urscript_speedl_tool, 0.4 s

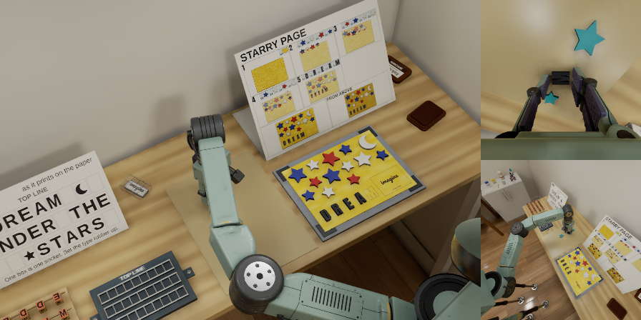R -120 1270 841, -1 100 -1, -56 -1 -83, 40. Base. Camera 2147, -4 80 60, 100 5 0

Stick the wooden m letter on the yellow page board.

speedl(in_tool([0.000, -0.001, 0.007, 0.00, 0.00, 0.00]), a=5)
rq_move(170)
set_base([0.000, 0.000, 0.000])
